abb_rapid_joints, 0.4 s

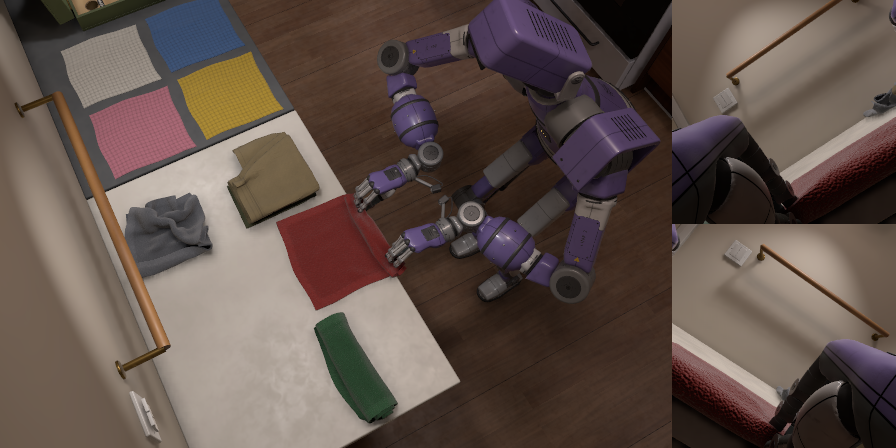R joints 77 41 -93 119 -39 -80 101, 525 -80 825, 71 4 -70, 71 0 71, 4, tips 16 34 126, 20 54 126, 3 51 125, -12 48 121. L joints 53 37 -65 119 -44 -67 85, 525 79 825, 71 -3 -71, -71 0 -71, 5, tips 14 -32 125, 20 -52 126, 4 -53 125, -13 -48 122. Torso joints 375. Base. Camera 961 620 2415, -20 -39 -90, -89 46 0
T_ROB_R: MoveAbsJ [76.7,41.3,-93.1,118.8,-38.6,-79.9,100.9], vmax, fine, tool0;
T_ROB_R: g_MoveTo 4.2;
T_ROB_R: Set_thumb [15.8,33.6,125.7];
T_ROB_R: Set_index [19.9,54.3,126.3];
T_ROB_R: Set_middle [3.3,51.3,125.0];
T_ROB_R: Set_ring [-12.1,47.6,121.4];
T_ROB_L: MoveAbsJ [52.9,37.2,-64.9,118.7,-44.2,-66.9,84.8], vmax, fine, tool0;
T_ROB_L: g_MoveTo 5.3;
T_ROB_L: Set_thumb [14.3,-32.4,125.2];
T_ROB_L: Set_index [20.1,-52.3,126.2];
T_ROB_L: Set_middle [4.1,-53.1,125.1];
T_ROB_L: Set_ring [-13.0,-47.6,121.7];
Set_torso [374.9];
Set_base [0.0,0.0,0.0];

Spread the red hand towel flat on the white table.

T_ROB_R: MoveAbsJ [83.0,42.4,-89.1,122.3,-15.7,-78.5,93.2], vmax, fine, tool0;
T_ROB_R: g_MoveTo 0.5;
T_ROB_R: Set_thumb [18.6,67.5,111.0];
T_ROB_R: Set_index [19.8,35.2,118.3];
T_ROB_R: Set_middle [4.4,42.9,120.8];
T_ROB_R: Set_ring [-11.7,45.0,120.3];
T_ROB_L: MoveAbsJ [58.9,36.6,-61.4,122.1,-20.6,-72.7,72.9], vmax, fine, tool0;
T_ROB_L: g_MoveTo 0.0;
T_ROB_L: Set_thumb [18.2,-65.3,111.4];
T_ROB_L: Set_index [19.3,-32.2,117.5];
T_ROB_L: Set_middle [4.7,-44.3,120.6];
T_ROB_L: Set_ring [-12.0,-43.8,119.9];
Set_base [0.0,-0.1,0.0];
